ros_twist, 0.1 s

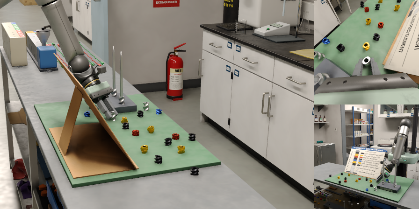R 587 7 32, 39 -56 -73, -82 -57 0, 22. Base. Camera 97 -1693 661, 35 88 -32, 93 -36 1

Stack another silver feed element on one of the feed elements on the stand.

twist: {linear: {x: 0.000, y: 0.000, z: 0.080}, angular: {x: 0.00, y: 0.00, z: 0.00}}
gripper: {position: 0.000}
cmd_vel: {linear: {x: 0.000, y: 0.000}, angular: {z: 0.00}}
